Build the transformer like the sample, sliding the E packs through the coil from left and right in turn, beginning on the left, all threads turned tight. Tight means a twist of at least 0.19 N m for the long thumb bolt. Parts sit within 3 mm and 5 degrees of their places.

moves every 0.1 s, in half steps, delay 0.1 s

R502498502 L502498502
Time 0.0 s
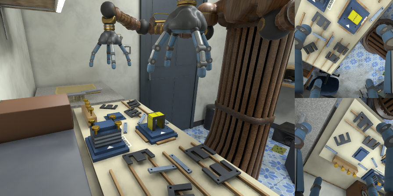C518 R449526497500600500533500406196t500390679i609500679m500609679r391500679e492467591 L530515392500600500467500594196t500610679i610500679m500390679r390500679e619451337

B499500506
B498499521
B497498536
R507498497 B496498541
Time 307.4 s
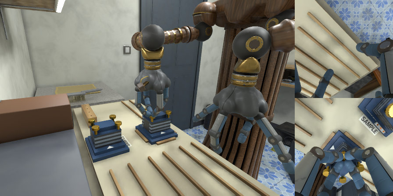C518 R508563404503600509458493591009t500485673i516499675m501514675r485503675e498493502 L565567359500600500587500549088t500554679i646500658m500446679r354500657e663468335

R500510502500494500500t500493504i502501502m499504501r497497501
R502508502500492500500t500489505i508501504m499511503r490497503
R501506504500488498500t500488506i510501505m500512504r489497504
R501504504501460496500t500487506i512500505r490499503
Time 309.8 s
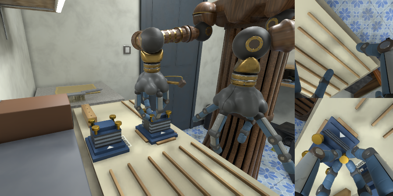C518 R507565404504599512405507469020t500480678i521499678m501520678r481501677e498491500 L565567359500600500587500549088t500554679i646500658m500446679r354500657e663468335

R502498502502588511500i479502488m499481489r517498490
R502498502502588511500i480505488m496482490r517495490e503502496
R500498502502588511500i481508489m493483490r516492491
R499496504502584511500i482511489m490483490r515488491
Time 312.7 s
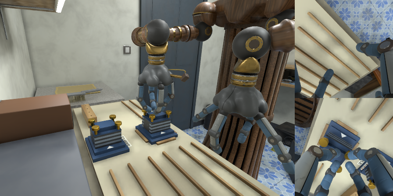C518 R512558406501600510411505455029t500475679i523503677m498524678r476498678e496487504 L565567359500600500587500549088t500554679i646500658m500446679r354500657e663468335

R531496520499396494500i502498501e497496506
R531496520499396494500e497496504
R529498518502396492500e500496500
R526500515502398492500m501500500e500496498
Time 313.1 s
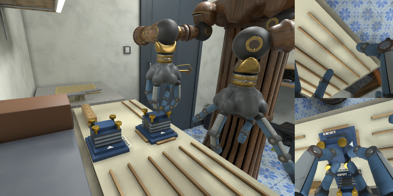C518 R518558410499600508471508405032t500474679i525500679m499526678r475499679e494486506 L565567359500600500587500549088t500554679i646500658m500446679r354500657e663468335

R522504514501400494500e500498500
R520506514501400494500e500500500
R518504512501400494500e500498498
R516504511501400494500e500498498
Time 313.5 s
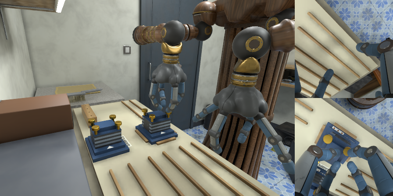C518 R523559412497600508547508412032t500474679i525500679m500526678r475499679e494485507 L565567359500600500587500549088t500554679i646500658m500446679r354500657e663468335

R514502511503400496500e500496498
R509504508503404496500e501492496
R507506505503404496500e500496498
R503504505503404496500e500494498
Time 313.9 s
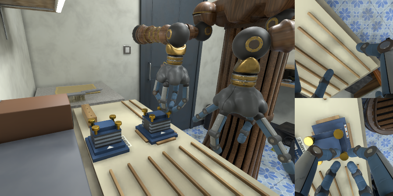C518 R525560414495600507594507468032t500474679i525500679m500526678r475499679e493483507 L565567359500600500587500549088t500554679i646500658m500446679r354500657e663468335

R501506504503404496500
R501506504505406497500e500492498
R501504504505406497500
R502502502505404497500
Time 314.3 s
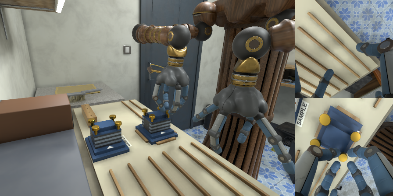C518 R525562414493600505592504540032t500474679i525500679m500526678r475499679e493482508 L565567359500600500587500549088t500554679i646500658m500446679r354500657e663468335

R502502502504404499500e500492498
R502502502504404499500
R502502502506404499500e500488498
R501502504506404499500
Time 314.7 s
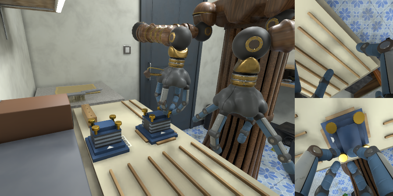C518 R525562414492600504541500591032t500474679i525500679m500526678r475499679e493479508 L565567359500600500587500549088t500554679i646500658m500446679r354500657e663468335

R501500504506404499500
R499500504506418499500e500492500
R502500502504454499500
Rt500504500i497500500m500497500r503501500
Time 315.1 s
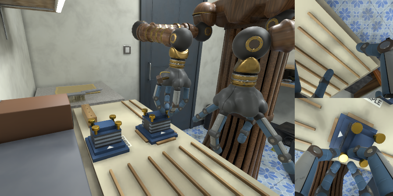C518 R525563414490599503478495597032t500474679i525500679m500526678r475499679e493477508 L565567359500600500587500549088t500554679i646500658m500446679r354500657e663468335

R502504502t500510500i491500500m500492500r509501500
R500504502t500511500i489500500m500489500r511500500
R499502504498504500500t500501499i498500499m500498499r502500499
R501502506498518502500t500503495i493499494m500495495r505500495
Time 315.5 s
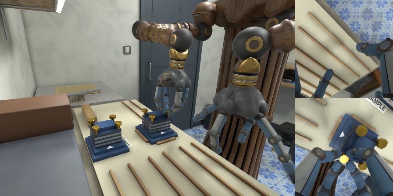C518 R526563413490599503476495597021t500480681i521501681m500520680r480500680e493478508 L565567359500600500587500549088t500554679i646500658m500446679r354500657e663468335

R501502506496552501500t500508493i488499491m500490492r510500492
R501500504491582502500e503514494
R501498504491592502500m500492496r509500495
R501496504491594502500i489501494m500493496e503512494
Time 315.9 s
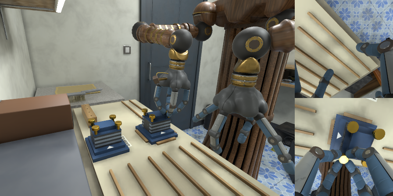C518 R525564414490599502520500598020t500479678i520499678m500519676r481500677e493481508 L565567359500600500587500549088t500554679i646500658m500446679r354500657e663468335

R501496504491594502500r509499495
R501496504491594504500e503510494
R501496504491594504500
R501496504491592502500e503514496
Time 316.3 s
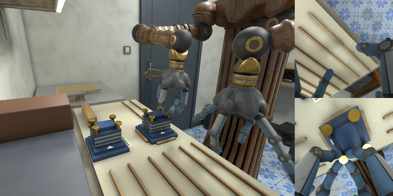C518 R526564414490599503579506560020t500479678i520500677m500518676r480500677e493483508 L565567359500600500587500549088t500554679i646500658m500446679r354500657e663468335

R501496506491592502500
R501496506491594502500m501494497e502516498
R501496504491594504500
R501496504491594504500e502514498
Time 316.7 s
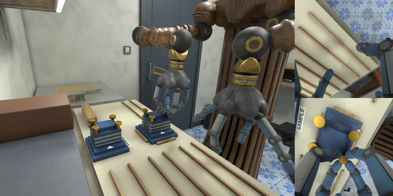C518 R525564414491600503599510493020t500479678i519500677m499519676r480500678e493487508 L565567359500600500587500549088t500554679i646500658m500446679r354500657e663468335

R501496504491594502500i491499495r511498494
R501496504491592502500
R501496504491592502500e505520497
R501496506491594504500
